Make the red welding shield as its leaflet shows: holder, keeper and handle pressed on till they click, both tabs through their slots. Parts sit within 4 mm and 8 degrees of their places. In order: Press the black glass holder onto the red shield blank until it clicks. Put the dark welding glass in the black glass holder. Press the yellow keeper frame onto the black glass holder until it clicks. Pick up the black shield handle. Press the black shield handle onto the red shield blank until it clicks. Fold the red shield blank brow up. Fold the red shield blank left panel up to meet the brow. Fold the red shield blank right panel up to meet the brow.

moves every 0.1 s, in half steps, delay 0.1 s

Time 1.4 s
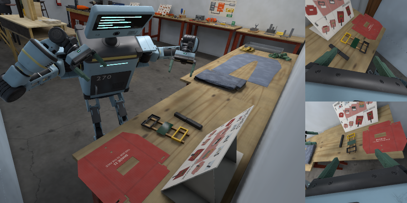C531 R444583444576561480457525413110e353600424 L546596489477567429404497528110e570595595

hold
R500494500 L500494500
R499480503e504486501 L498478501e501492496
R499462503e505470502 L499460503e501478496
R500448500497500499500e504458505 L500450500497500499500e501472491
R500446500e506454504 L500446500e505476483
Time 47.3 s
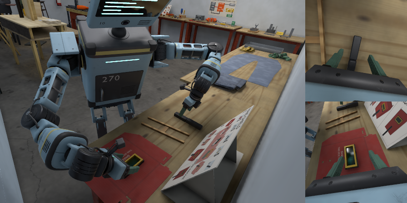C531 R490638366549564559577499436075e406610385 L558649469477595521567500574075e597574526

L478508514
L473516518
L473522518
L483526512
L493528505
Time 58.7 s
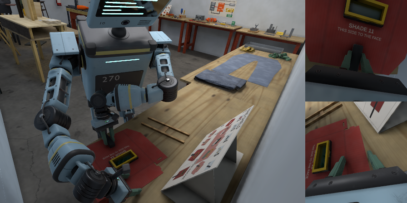C531 R495657358555567550564505424068e413613388 L462659410520595476425499434027e525595439

R491508510
R495498508501500504500
R495486508501500502500
R493474509500498500500
R490470512499498498500
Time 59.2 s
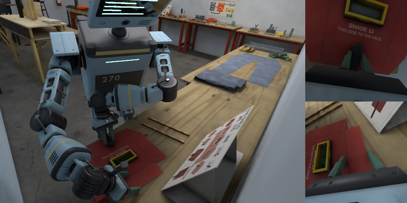C531 R494655359556567549563503423068e409614388 L461659411520595476425499434027e525596439

R485470518497498499500
R482470521497498499500
R481476524500498500497
R481484524503498501465
R485496518
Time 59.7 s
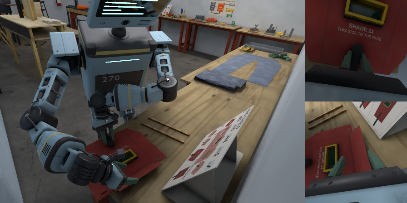C531 R491646362558567546563498423060e400614387 L461659411520595476425499434027e525596439

R491510512503498503460
R496516506503498503462
R497514503
hold
hold
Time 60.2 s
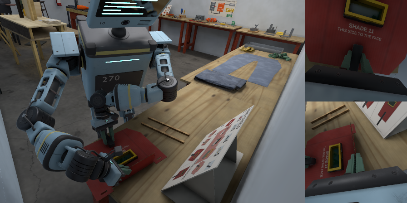C531 R489648365557567548564500423001e399615388 L461659411520595476425499434027e525596439

hold
hold
hold
L503506497
L503500497502500499539
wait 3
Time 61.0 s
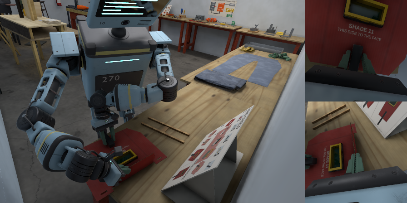C531 R489648365557567548564501424001e399615388 L461659410520595477425500434050e525595439

hold
hold
L500498500
L500484500
L504468499e507476495
L518452496497500499500
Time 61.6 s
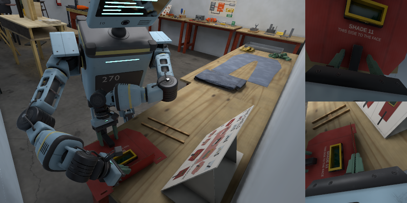C531 R489648365557567548564501424001e399615388 L461656410520595477425500434066e525593438

L537444491492500496500
L565452485488500491500
L586468480485500488500
L596478478483500487500
L599482479481500488500
